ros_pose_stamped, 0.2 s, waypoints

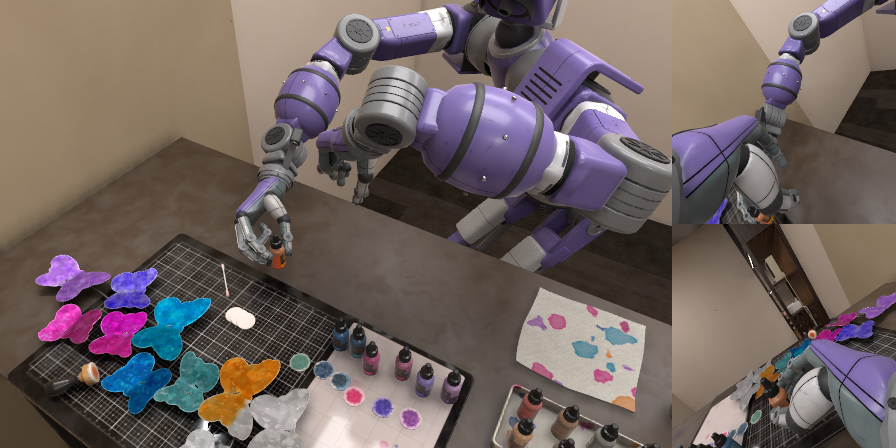R 622 268 92, -24 89 -38, 96 27 1, 18, tips 15 30 124, 24 62 125, 6 64 125, -10 43 56. L 500 264 201, 1 -3 -100, -29 96 -3, 19, tips 15 -23 124, 15 -70 125, 7 -44 75, -10 -41 66. Camera 654 823 659, -17 -71 -68, -97 24 0
right_pose: {position: {x: 0.6218, y: 0.2677, z: 0.0925}, orientation: {x: -0.500, y: -0.664, z: -0.340, w: 0.439}}
right_gripper: {position: 0.0180}
right_thumb: {thumb_x: 0.0152, thumb_y: 0.0301, thumb_z: 0.1243}
right_index: {index_x: 0.0238, index_y: 0.0624, index_z: 0.1251}
right_middle: {middle_x: 0.0059, middle_y: 0.0637, middle_z: 0.1252}
right_ring: {ring_x: -0.0102, ring_y: 0.0432, ring_z: 0.0559}
left_pose: {position: {x: 0.4997, y: 0.2641, z: 0.2005}, orientation: {x: -0.147, y: 0.989, z: -0.014, w: 0.002}}
left_gripper: {position: 0.0190}
left_thumb: {thumb_x: 0.0153, thumb_y: -0.0230, thumb_z: 0.1242}
left_index: {index_x: 0.0153, index_y: -0.0703, index_z: 0.1252}
left_middle: {middle_x: 0.0066, middle_y: -0.0436, middle_z: 0.0746}
left_ring: {ring_x: -0.0099, ring_y: -0.0407, ring_z: 0.0657}

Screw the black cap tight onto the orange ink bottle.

right_pose: {position: {x: 0.6412, y: 0.2851, z: 0.0677}, orientation: {x: -0.545, y: -0.624, z: -0.376, w: 0.416}}
right_gripper: {position: 0.0034}
right_thumb: {thumb_x: 0.0179, thumb_y: 0.0563, thumb_z: 0.1142}
right_index: {index_x: 0.0217, index_y: 0.0503, index_z: 0.1207}
right_middle: {middle_x: 0.0056, middle_y: 0.0524, middle_z: 0.1202}
right_ring: {ring_x: -0.0102, ring_y: 0.0433, ring_z: 0.0560}
left_pose: {position: {x: 0.4762, y: 0.2863, z: 0.2055}, orientation: {x: -0.147, y: 0.989, z: -0.013, w: -0.001}}
left_gripper: {position: 0.0193}
left_thumb: {thumb_x: 0.0159, thumb_y: -0.0229, thumb_z: 0.1241}
left_index: {index_x: 0.0154, index_y: -0.0699, index_z: 0.1251}
left_middle: {middle_x: 0.0066, middle_y: -0.0437, middle_z: 0.0748}
left_ring: {ring_x: -0.0099, ring_y: -0.0407, ring_z: 0.0658}
